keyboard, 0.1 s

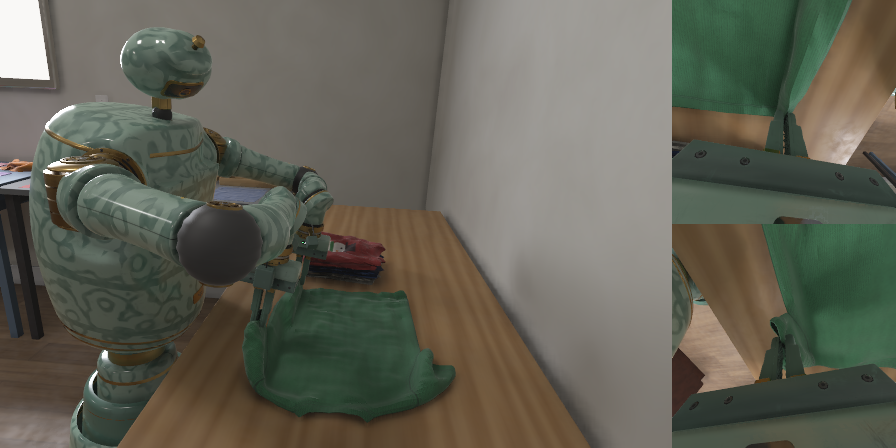R -124 419 713, -17 98 -9, 98 16 -9, 6. L -69 460 984, -14 99 1, -99 -14 8, 4. Base. Camera 501, 1 30 95, 100 -5 0

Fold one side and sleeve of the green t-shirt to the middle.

R> d12 r5 s1 j1 L> d5 r2 s1 j1 x3
